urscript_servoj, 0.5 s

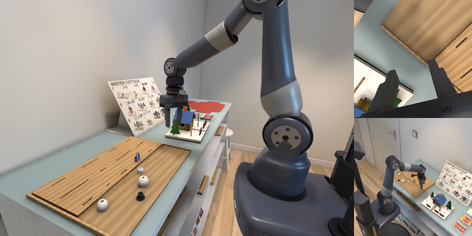R joints 19 23 96 0 61 20, 435 -129 120, 1 -1 -100, 62 78 0, 45. Torso joints 490. Base. Camera 244 523 356, 25 -92 -30, -96 -27 3
servoj([0.3289, 0.4004, 1.6741, -0.0047, 1.0562, 0.3483])
rq_move(151)
set_torso([0.490])
set_base([0.000, 0.000, 0.0000])

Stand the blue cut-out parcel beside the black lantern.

servoj([0.0459, 0.5288, 1.5779, 0.0003, 1.0336, 0.2529])
